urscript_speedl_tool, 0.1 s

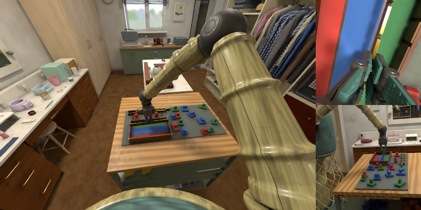R -67 628 571, 4 100 0, -13 1 99, 4. Base. Camera 720, 0 63 77, 100 0 0

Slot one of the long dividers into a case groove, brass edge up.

speedl(in_tool([-0.009, -0.006, 0.015, -0.01, 0.10, -0.02]), a=5)
rq_move(254)
set_base([0.000, 0.000, 0.00])
